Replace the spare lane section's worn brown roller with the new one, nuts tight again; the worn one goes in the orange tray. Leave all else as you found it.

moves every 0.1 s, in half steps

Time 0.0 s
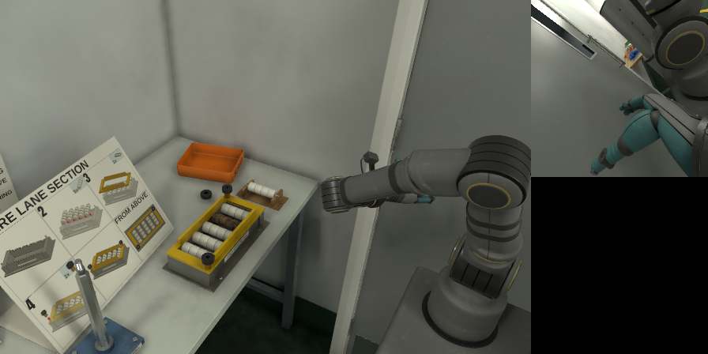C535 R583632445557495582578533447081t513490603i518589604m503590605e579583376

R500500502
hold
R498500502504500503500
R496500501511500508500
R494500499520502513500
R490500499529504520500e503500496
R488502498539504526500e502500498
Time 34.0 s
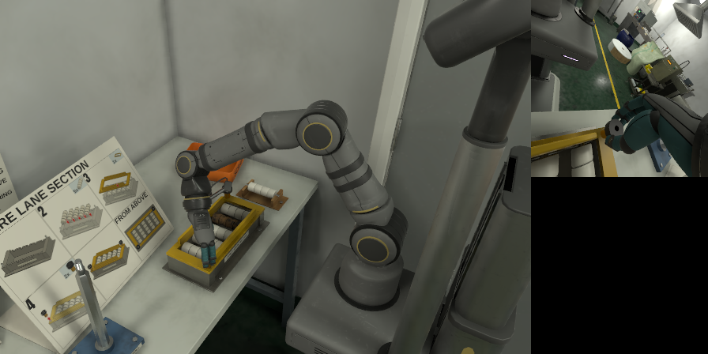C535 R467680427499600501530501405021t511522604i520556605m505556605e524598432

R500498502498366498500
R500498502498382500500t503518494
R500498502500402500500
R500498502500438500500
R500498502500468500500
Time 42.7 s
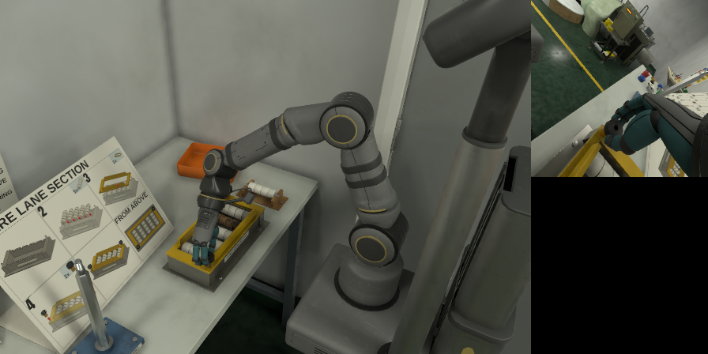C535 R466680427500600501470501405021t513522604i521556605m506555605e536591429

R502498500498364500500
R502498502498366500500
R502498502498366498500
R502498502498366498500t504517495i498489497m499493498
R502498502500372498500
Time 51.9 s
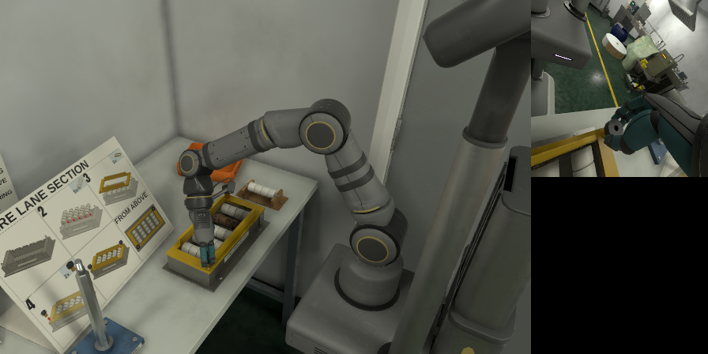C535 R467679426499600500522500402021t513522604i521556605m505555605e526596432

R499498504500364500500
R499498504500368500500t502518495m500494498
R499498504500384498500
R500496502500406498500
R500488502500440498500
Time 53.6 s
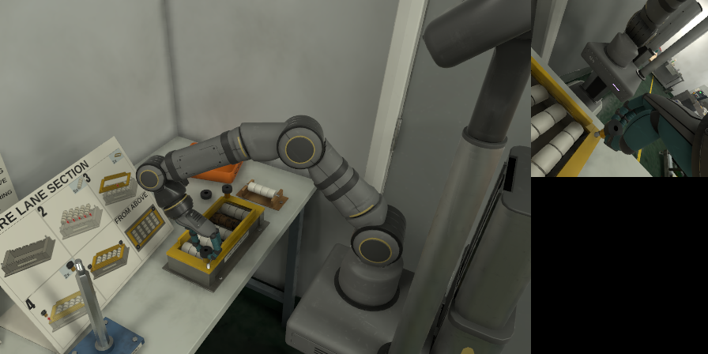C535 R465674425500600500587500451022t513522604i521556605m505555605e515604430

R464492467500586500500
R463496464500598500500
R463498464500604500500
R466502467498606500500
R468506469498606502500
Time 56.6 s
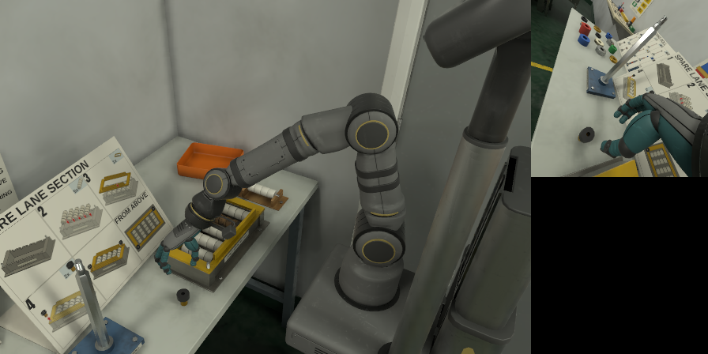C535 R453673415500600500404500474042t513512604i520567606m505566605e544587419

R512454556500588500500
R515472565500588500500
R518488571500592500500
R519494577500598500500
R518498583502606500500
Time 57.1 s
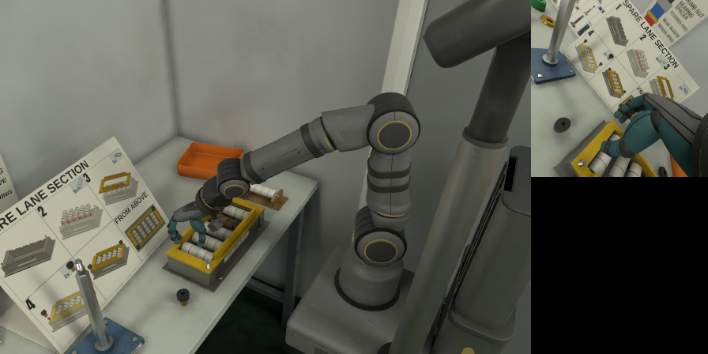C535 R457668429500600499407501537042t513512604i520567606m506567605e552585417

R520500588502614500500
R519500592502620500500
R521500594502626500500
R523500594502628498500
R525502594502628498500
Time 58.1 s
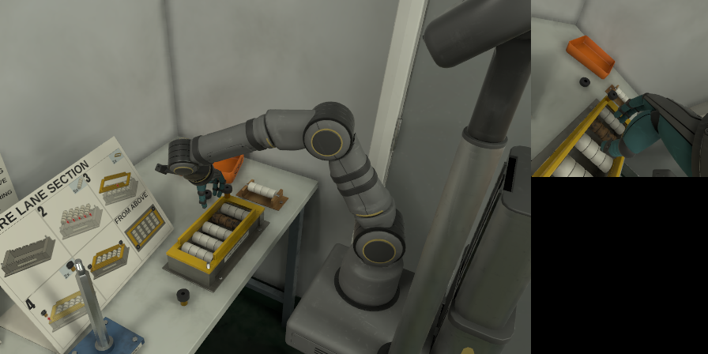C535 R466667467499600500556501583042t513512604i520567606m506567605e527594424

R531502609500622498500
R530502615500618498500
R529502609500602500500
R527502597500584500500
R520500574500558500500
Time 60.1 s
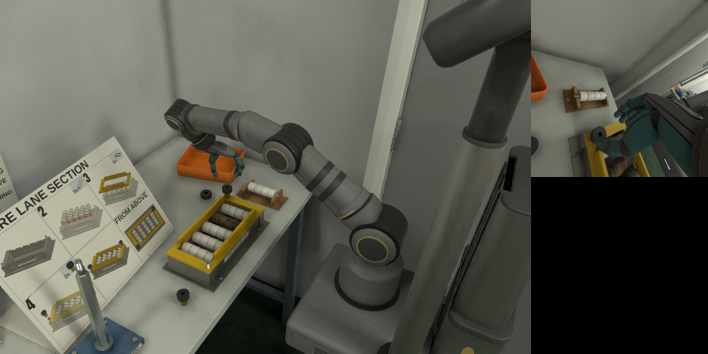C535 R473668494500600500600500508042t513512604i520567606m506567605e510616444

R502518500500506500500t500503500i500499500m500499500
R504538499500514500500t500509499i500496499m500496499
R504554499500518500500t500503500i500498500m500499500
R502556498500516500500t500509499i500495499m500495499
R500548500500510500500t500497500i500501500m500501500
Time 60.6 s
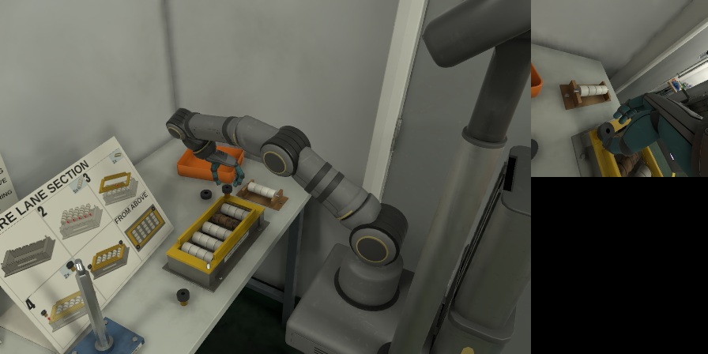C535 R473676494500600500600500499032t513519604i520563605m506563605e509618445

R500540500i500501500m500501501
R502524500m500502501
R502512500
hold
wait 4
R500500502500498500500t500505501i500495500m500495500
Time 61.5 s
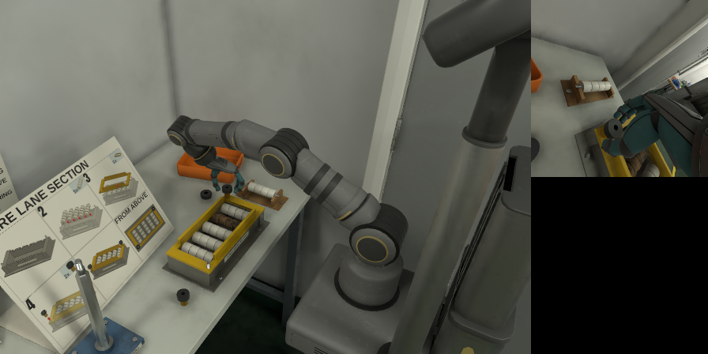C535 R473680494500600500600500498038t513515604i520565605m506565605e509620445

R500500502500494500500
R500500502500484500500i500495500m500495500
R502500502500472500500t500505500i500495500m500495500
R502498502500452502500t500505500i500495500m500495500
R502498502500432502500t500505500i500495500m500495500
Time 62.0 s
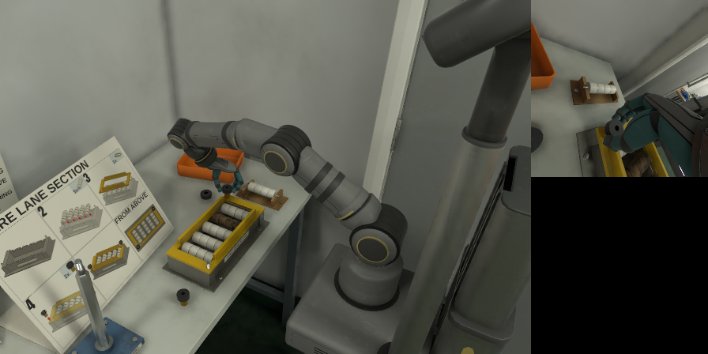C535 R473681494500600500599500517025t513521605i520557606m506558606e509617443

R500498500500406502500t499500500m500500499
R500498500500388500500t500512496i499495498m499494497
R500498500502374500500t501525491i499490496m499489495
R500498500502370500500t503533486i498485495m499484494
R500498500502368500500m500485494
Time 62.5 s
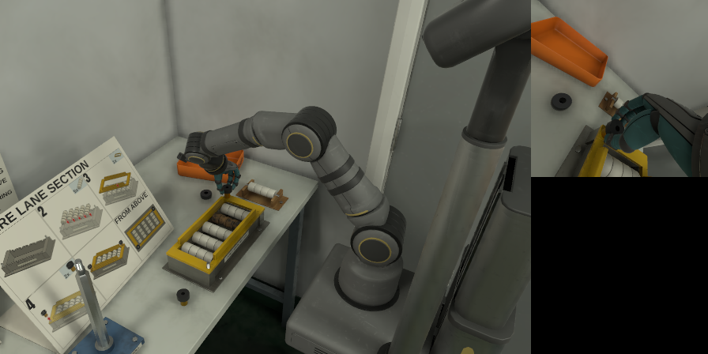C535 R473681494500600500555500584020t514523604i520555605m505556605e520601434

R502496500500370500500
R502498500500370500500
R502498500500372500500t502531486
R502498500500380502500i498486495
R502498500500390502500
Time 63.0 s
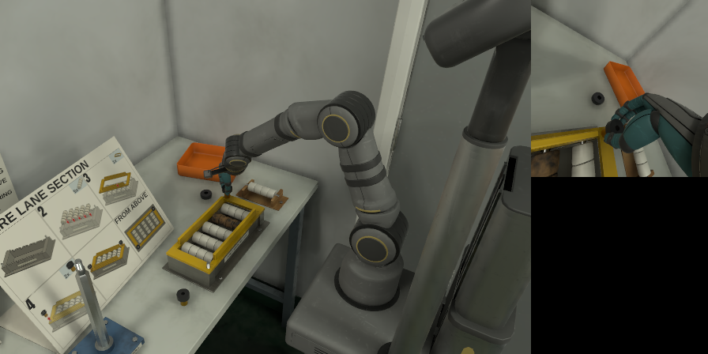C535 R473681494500600499467501594020t514524604i521555605m506557605e536591430

R500498500500400502500
R500498502500410500500
R499500504500416500500t501529487m499484493
R499500504500418502500
R500500502498410502500e573530595
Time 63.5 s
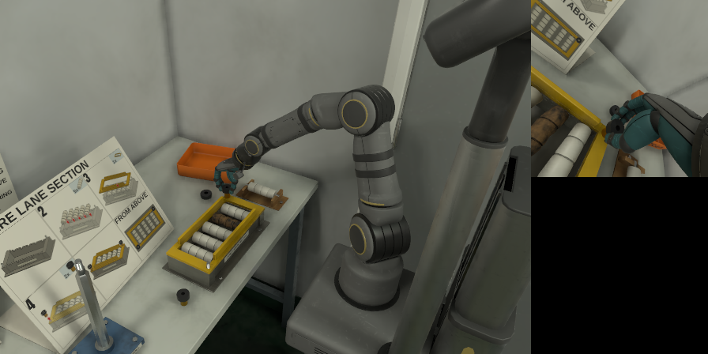C535 R474681494501600501417501555020t513524604i521555605m506557605e547591440

R500498502498400502500
R497496504497388504500
R497496504497378504500
R497496504497372504500
R497496504498368502500
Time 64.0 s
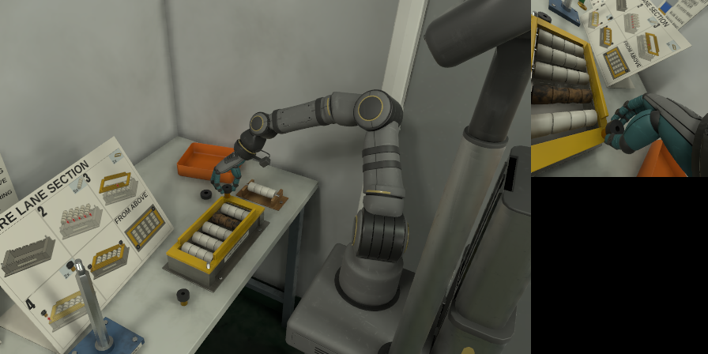C535 R474681494501600501403501475020t513523604i521554605m506556605e560604462

R497496504498368502500
R497498504496368501500
R498498502498370500500
R498498502498370500500
R498498502498382500500
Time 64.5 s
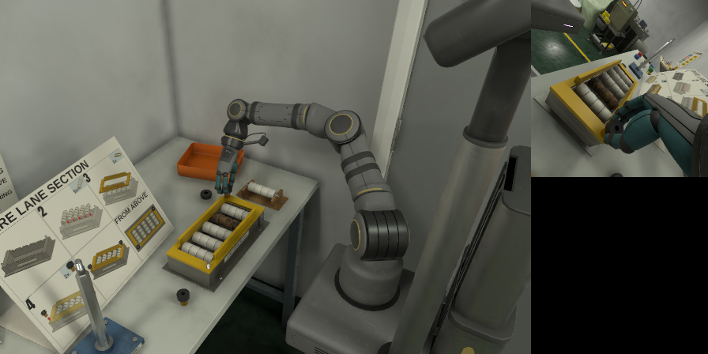C535 R474680494499600501463501407020t514523604i521555605m506556605e547623475

R498498500498398498500
R498498500498430498500
hold
hold
hold
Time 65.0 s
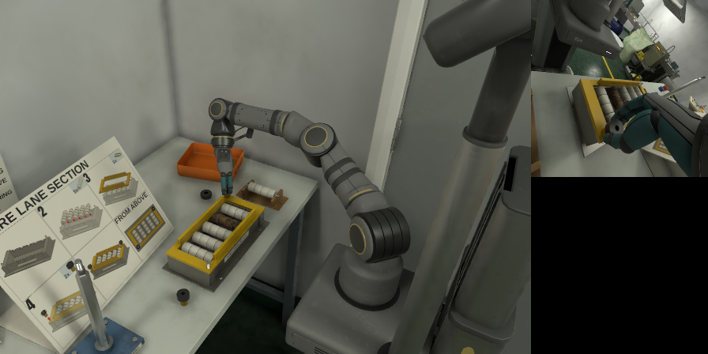C535 R474680494500600500502500400020t515523604i521555605m506556605e532631473

hold
Rt500521493i498491497m499491497
R498498500498506500500t500505499i499498500m500498500
R498498500498516500500t500499500i500501500m500501500
R498498500498530500500t500499500i500501500m500501500
R500498500500550500500t500499500i500502500m500502500
R500498500500570500500t499499500i500502500m500502500
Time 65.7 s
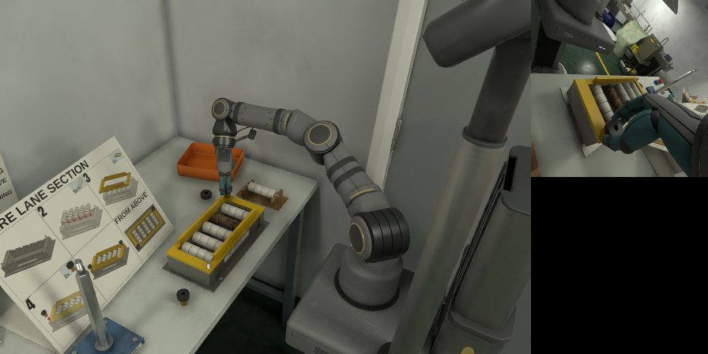C535 R473680494500600500488500401025t515520605i521557605m505558605e536630474

R502498500500594500500t499494500i500506500m500506500
R502498500498614500500t498494500i499507500e608436493
R502498500498626500500t499496500i499505500m500503500
R502498500498632502500t499499500i499501500m500501500
R500498500498632502500
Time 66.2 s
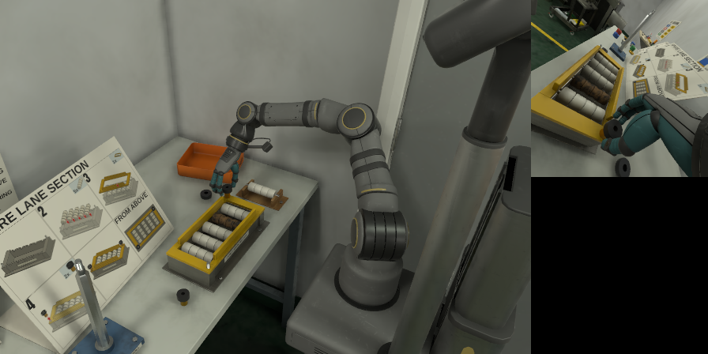C535 R473680494500600501422501437037t513514605i520564605m505563605e556616472

R502500500498632502500t499501500
R502500500498632500500
R502502500500630500500
R500500500500614500500
R500500502502598502500
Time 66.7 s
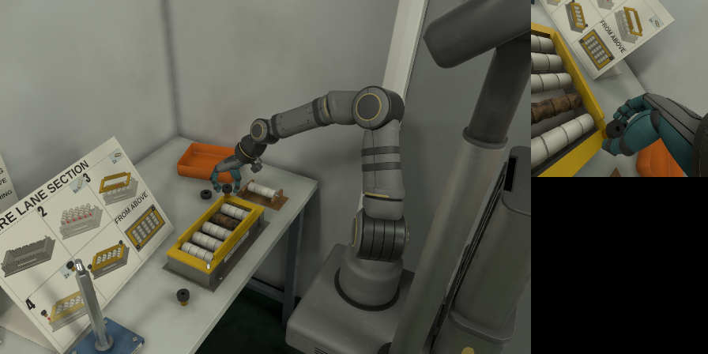C535 R474681494501600499403501525035t513515605i520563605m505563605e556596452

R500498502502584502500
R500496502502578500500
R498494502500574500500
R498494502500572500500
R498494502502572500500
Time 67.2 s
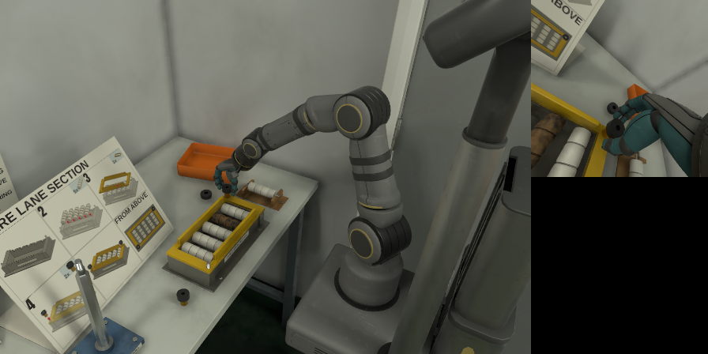C535 R474681494500600498432501573035t513515605i520563605m505563605e543590435

R500496502502586498500
R499496504502604498500e442512468
R499496506503620496500
R499496506505628497500
R497498504503630496500
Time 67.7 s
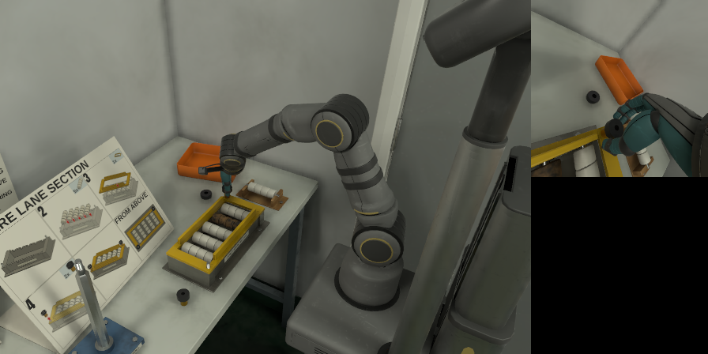C535 R474680494499600498499502600035t513515605i520563605m505563605e531593428

R498498500503632496500
R498500500501632496500
R500500498501632496500
R498502498498632498500
R500500498498630498500
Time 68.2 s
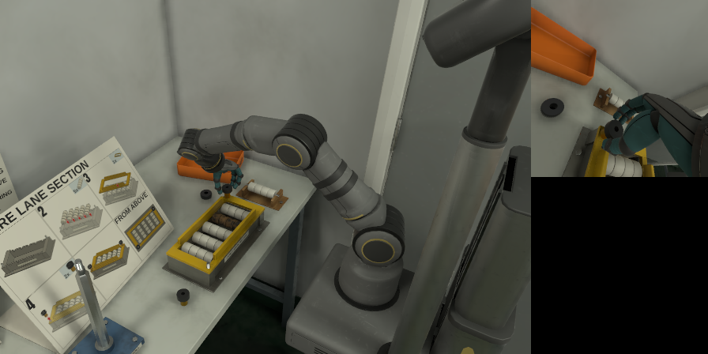C535 R473680494499600500581501559035t513515605i520563605m505563605e513606432

R500500500498616498500
R500500500498598498500
R500502500498564498500
R500502500498534500500
hold
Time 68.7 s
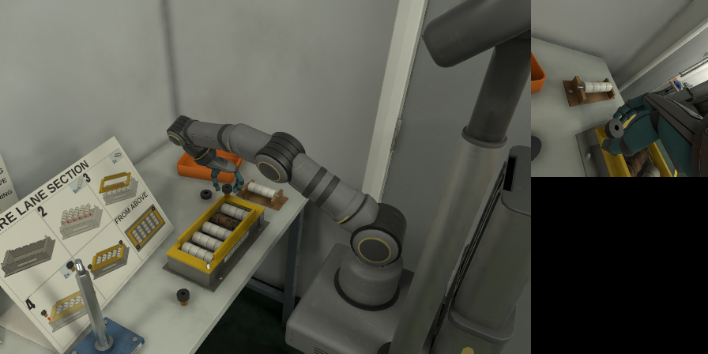C535 R473680494500600500600500499035t513515605i520563605m505563605e506621442

hold
hold
R502498500500498500500t500505500i500495500m500495500
R502498500500494500500t500506500
R502498500500484500500i500495500m500495500
R500500500500472500500t500505500i500495500m500495500
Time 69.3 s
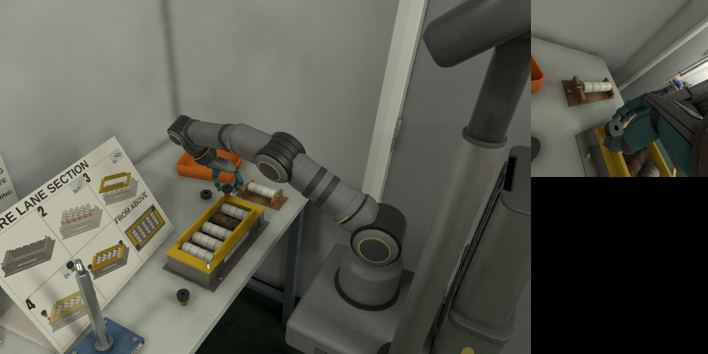C535 R473680494500600500600500501027t513520605i520559605m505558605e507620442

R500500500500452500500t500500499i500495500m500495500
R502500500500432500500t500502500i500499500m500499500
R500498500500406500500t500509498i499497499m500497499
R500498500502386500500t501517496i499494498m500494497e552414449
R500498500502374500500t501521493i499491497m500492496
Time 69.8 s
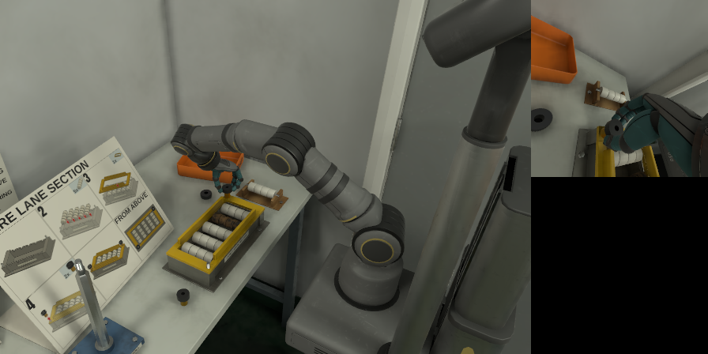C535 R473680494500600500587500550023t513521605i520557605m505557605e511609433

R500498500502370500500t501520494
R500498502500370500500t501520494i499491498m500491497
R502498502500370500500
R502498500500370500500
R502498500500370500500
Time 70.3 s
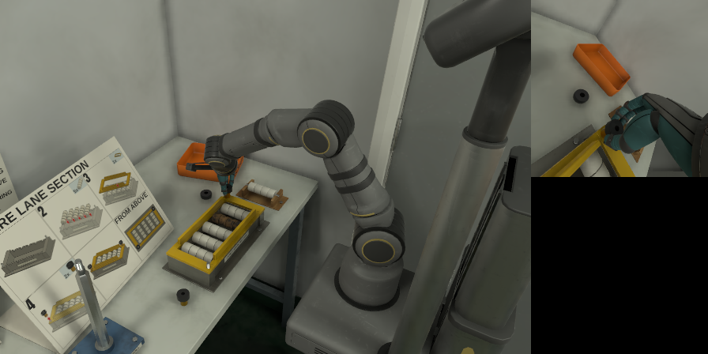C535 R473680494500600500511500599022t513522605i520556605m506556605e528594428

R500498500500382502500
R500500500498392502500
R500500500498404502500
R500500502500412500500
R500500502500420502500
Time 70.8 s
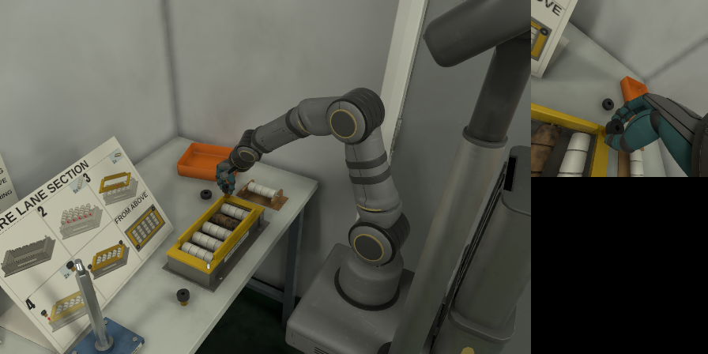C535 R474680494501600499437501578022t513523604i520556606m506557605e541590432

R500500502500422502500e554508564
R500500502498416502500
R500500502498404502500
R498498502498392502500
R498498502497382504500
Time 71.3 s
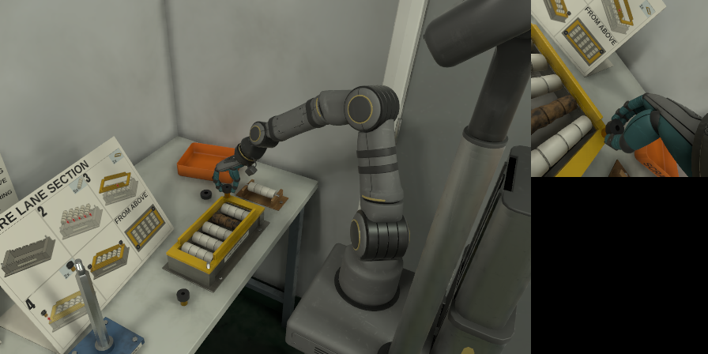C535 R474680494501600501403501525022t513522604i520556606m506557605e552594448

R498496502497374504500
R498498502498370502500
R498498502498368502500
R498498502498368500500
R498498502496368499500
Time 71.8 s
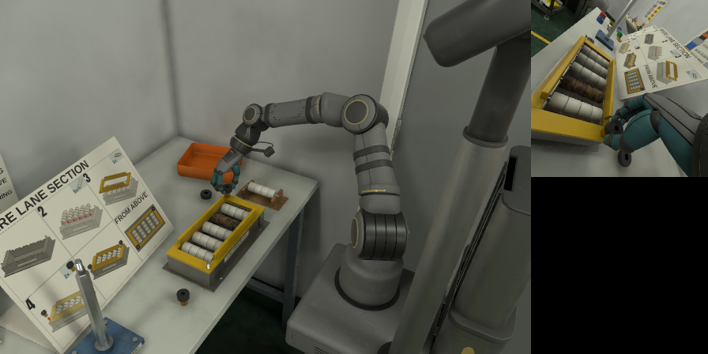C535 R474680494499600501421500438022t514521605i520555605m506556605e553611468

R498498500498370498500
R500500500498378498500
R500500500498394498500
R500500500498420498500t498520493
R500500500498452498500
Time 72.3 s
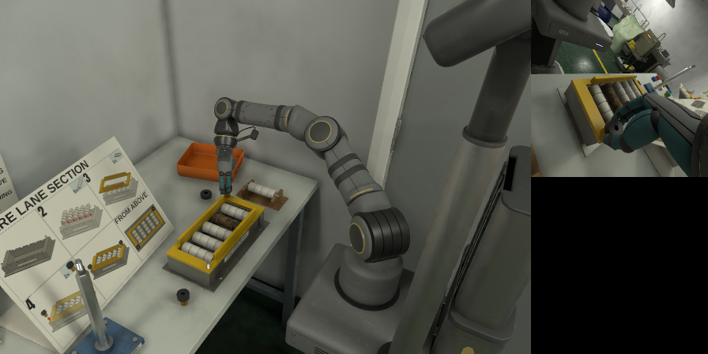C535 R474680494499600500492500400022t515522605i520556606m506556605e534627472

hold
hold
hold
R500498498500504498500t499515496i499493498m499492497
R500498498500506498500t499506499i500497499m500497499
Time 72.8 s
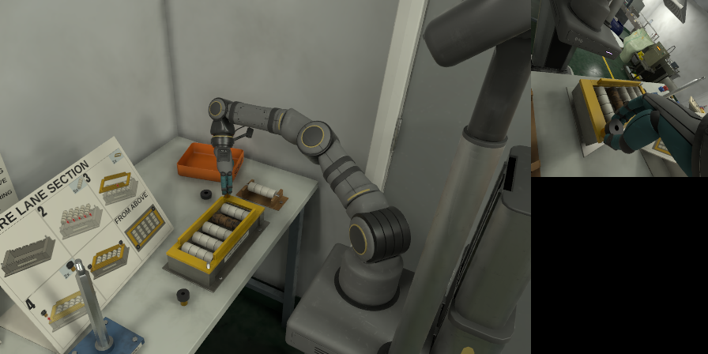C535 R474680494500600501502501400022t514522604i520556606m506556605e531629472

R500498498498516500500t500499500i500501500m500501500
R498500500498528500500i500502500
R500500500498548500500t500499500i500502500m500502500
R500500500500570500500t500499500i500503500m500503500
R502498500500594500500t500496500i500506500m500505500
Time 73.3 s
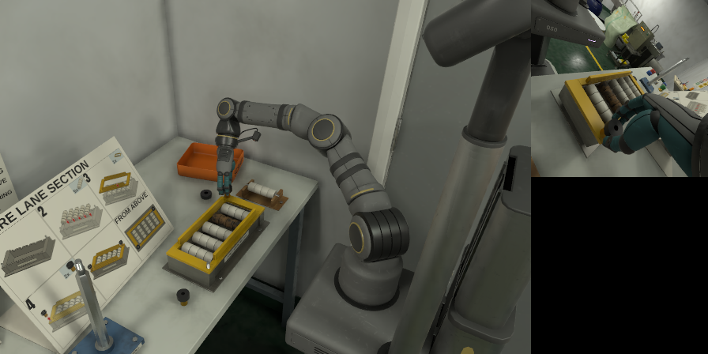C535 R473680494500600500472500404028t514519605i521559606m506559605e537625473

R502498500500614500500t500495500m500505500
R502498500498626500500t499497500
R502498500498630500500i499501500
R502498500498632502500
R502500500500632502500
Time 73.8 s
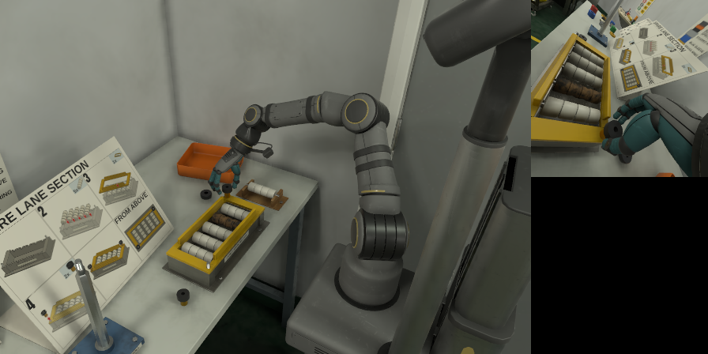C535 R473680494500600500408500462036t513515605i520563606m506563606e554607465

R502502500500632500500
R502502502500630500500
R500500502500618500500
R502498502502604500500
R500498502502592500500e442468411
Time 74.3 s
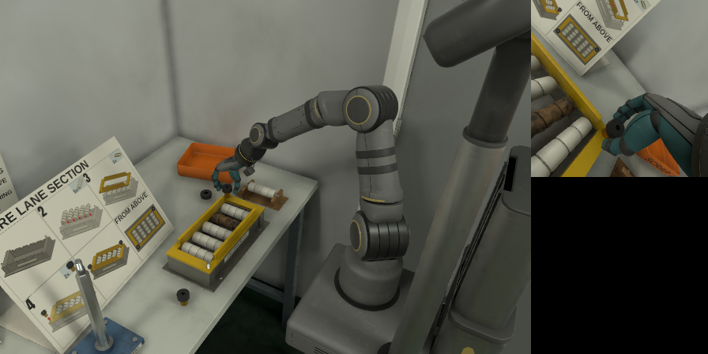C535 R474681494501600499411501545036t513515605i520563606m506563606e550592445

R500496500502584500500
R498496500502578500500
R498494500502572500500
R498494502502578500500e453502449
R497496504502594498500
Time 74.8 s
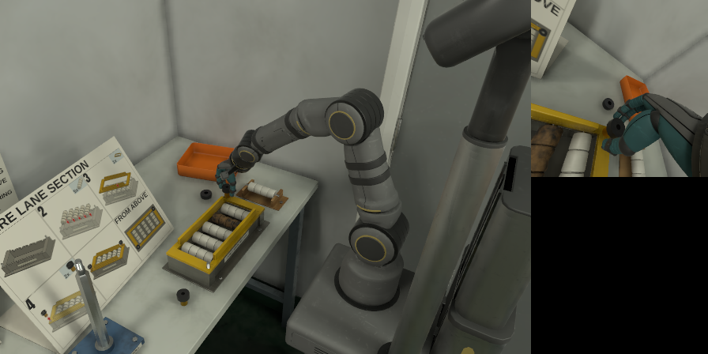C535 R474681493499600498449501586036t513515605i520563606m506563606e539590430

R499496506502612498500
R497496506504624499500
R499494504505630497500
R500496502503632496500
R500498502501632496500
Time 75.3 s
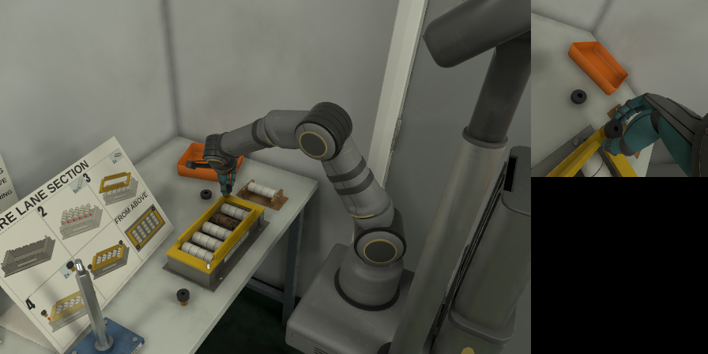C535 R474680494499600499534501594036t513515605i520563606m506564606e525595426

R498500500500632498500
R498500500500630498500
R498500498500630498500
R500500500498624498500
R500500500498610498500
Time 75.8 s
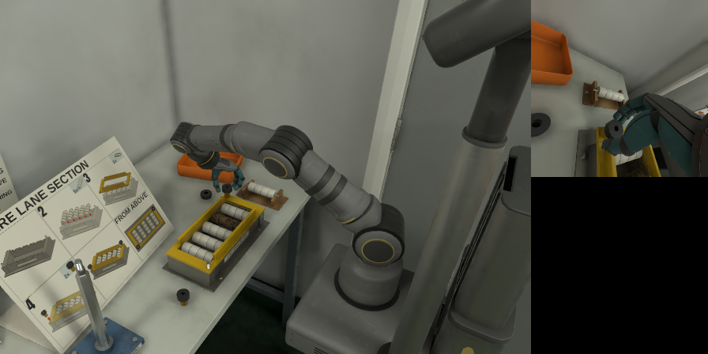C535 R473680494499600500596501528036t513515605i520563606m506564606e509612434

R500502500498586498500
R502500500498552498500
R502500500
hold
hold
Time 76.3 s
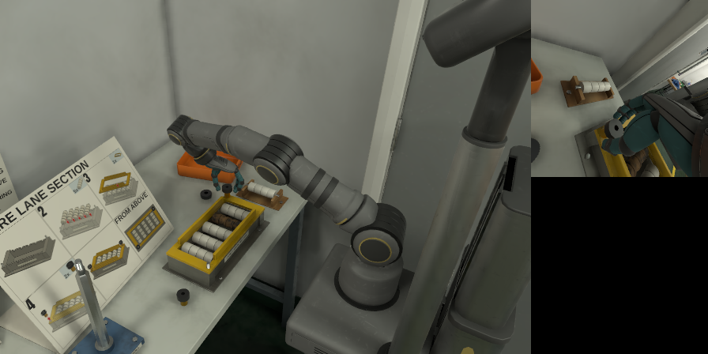C535 R473680494500600500600500498036t513515605i520563606m506564606e506622441

R500500500500498500500t500502500i500498500m499498500
R500498500500494500500t500506500i500494500m499494500
R500498500500484502500
R502498500500472502500t500506500i500494500m500494500
R502500500500452500500t500505500i500494500m500494500
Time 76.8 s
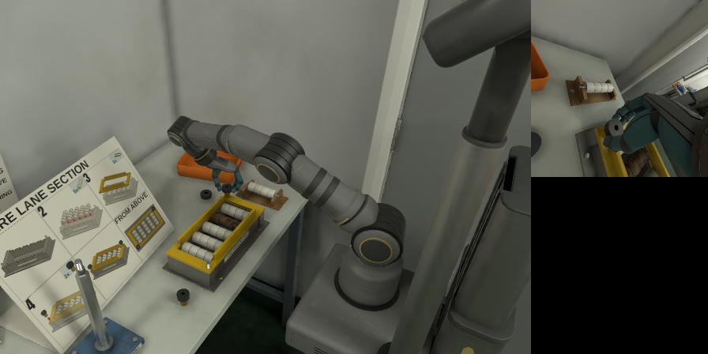C535 R473680494499600500600501508025t513520605i520558606m505557606e506620440

R502500502502432500500t500500499i500499500m500494500
R500498502502406500500t500508498i500496499m500497499
R500498502500388500500t501514496i499494498m500496497
R500498500500374500500t501516496i499493498m500496497
R500498500500370500500t501516496i499493498m500494497
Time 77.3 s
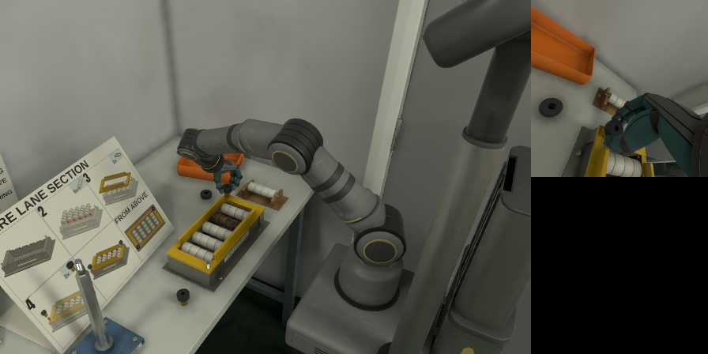C535 R474680494500600500570500572022t513521604i520556605m505556605e513606429

R500498500500368500500t501518495i499492498m500493498
R500498500500370500500t502519494i499491497m500492497
R500498500500370500500m500493497
R500498500500372502500
R498498500500382502500
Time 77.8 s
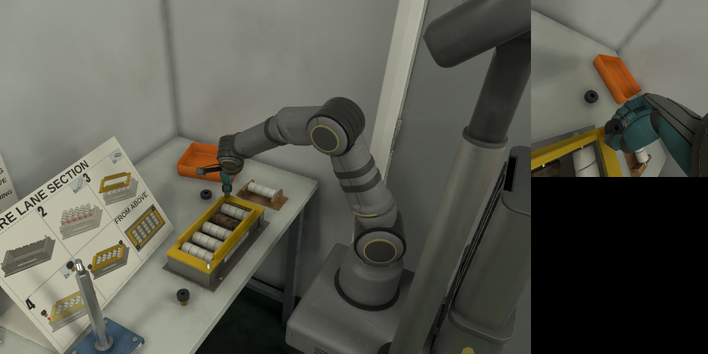C535 R474680494500600499475501597022t514523604i520557605m505556605e533591426

R498498500500392502500
R498500500500404502500
R498498502500412502500t500514497i499491498m500493498
R500498502502420500500t500511497i499492498m501494498
R500498502502422500500t501512497
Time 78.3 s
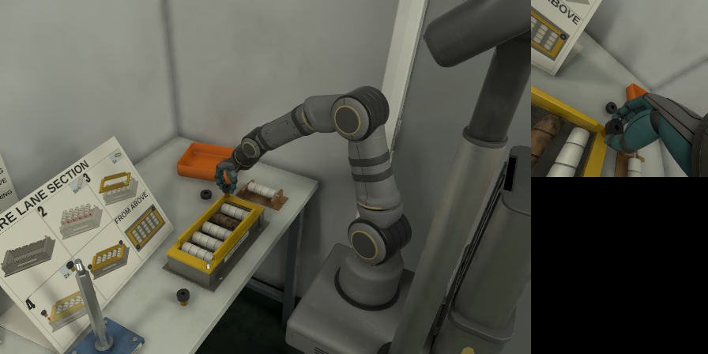C535 R474680494500600500426501567022t513522604i520557605m505556605e542590434

R498500500500414500500e554516572
R498500500498402502500t501514496i499492498
R498498500498388502500t501516495i499491497m500492497
R498496500499378504500t502518494i499490497m500491497
R498496500499372504500
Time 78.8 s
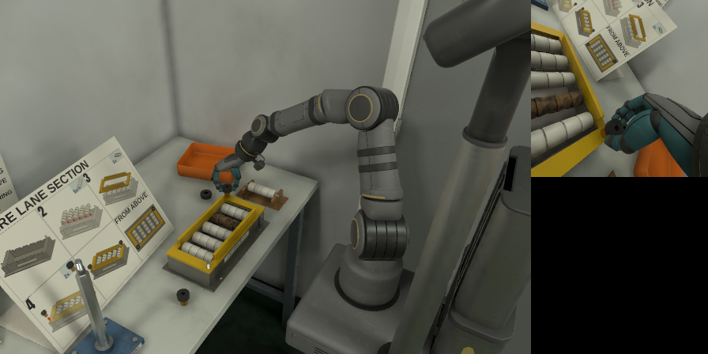C535 R474680494501600500400501500022t512522604i520556605m506556605e553596451

R498498500500370502500t502517495i499492498m500493497
R498498498500368502500t502519494i498491498m499492497
R498498498500368500500
R500498498500368500500t502519494
R500498500500368498500m500493497
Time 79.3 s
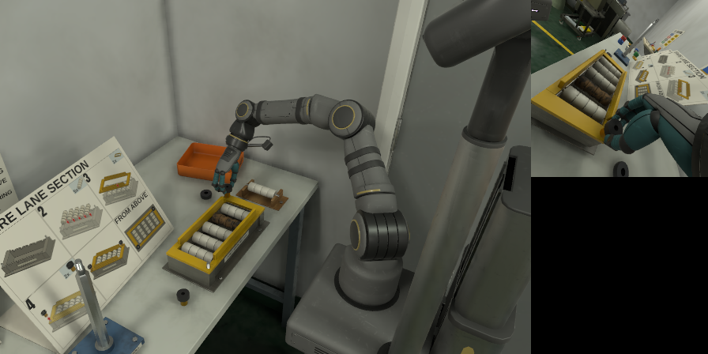C535 R473680494499600500441499419022t513522604i520556605m505555605e548613469

R500500498500376498500
R500500498500392498500
R500498498502420498500
R500498498502452498500
hold
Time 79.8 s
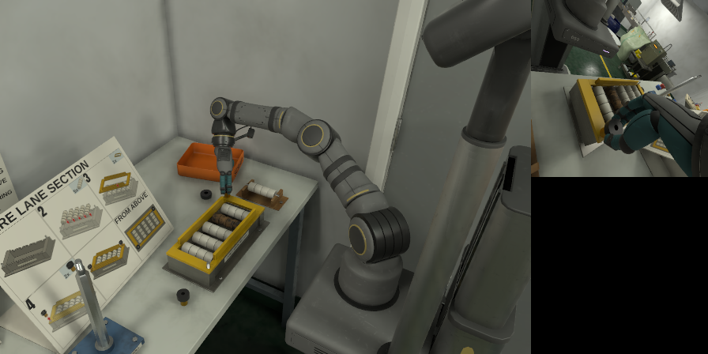C535 R473680494499600499500500400022t514522604i520557606m505555605e531628471

Rt500516496m500494498
Rt499514496i499492498m500495498
R500498498500500498500t499513497i499493498
hold
Rm501496499
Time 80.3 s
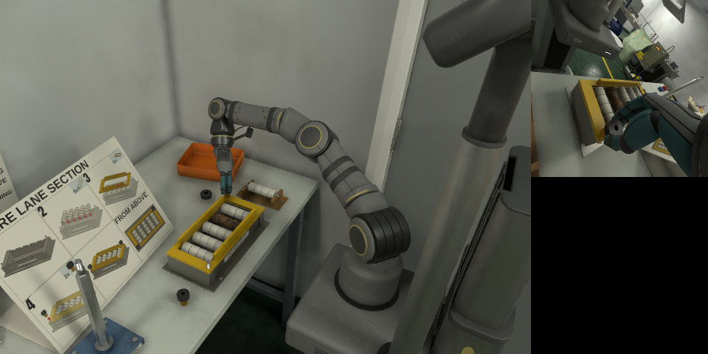C535 R473680494500600500502500400022t513521605i520556605m505555605e530628471

Rt500511498i500495499m501497499
R500498500500502500500t500504499i500498499m500499499
R500498500500504500500t500499500i500501500m499500500
R502500500500514500500i499501500m499501500
R502500500500526500500t500498500i499502500m500502500
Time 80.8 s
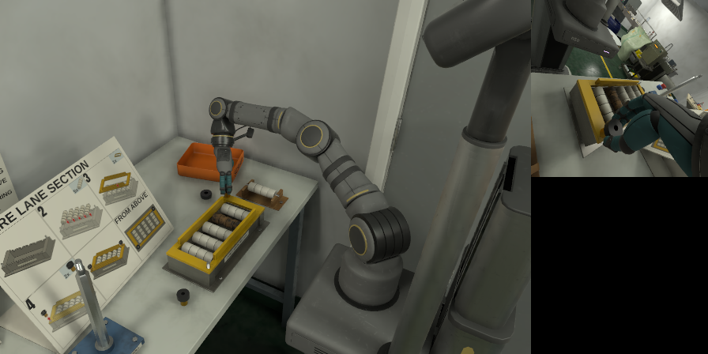C535 R473680494500600500497500400025t513519605i520558605m504557605e531628471

R502500500500546500500t500498500i500503500m500503500
R500498500500566500500t500495500i500505500m500505500
R500498500500592500500m500505500
R500498500500612500500t500497500m501504500
R502498500500624500500t500499500
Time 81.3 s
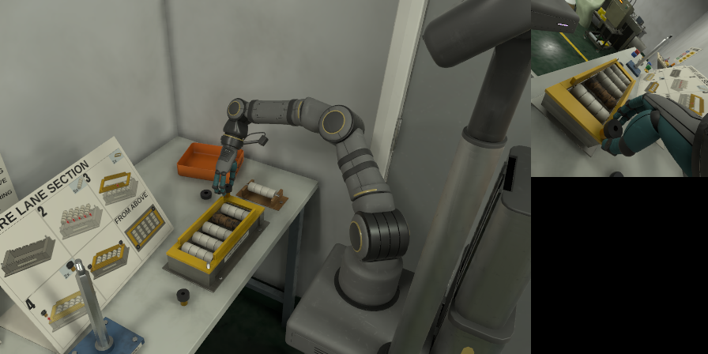C535 R473680494500600500444501417036t513515605i519563605m505562605e543618471

R502498500500630502500t500501500
R502500500500632502500
R502500500500632502500
R502500502500632500500
R502500502500630500500
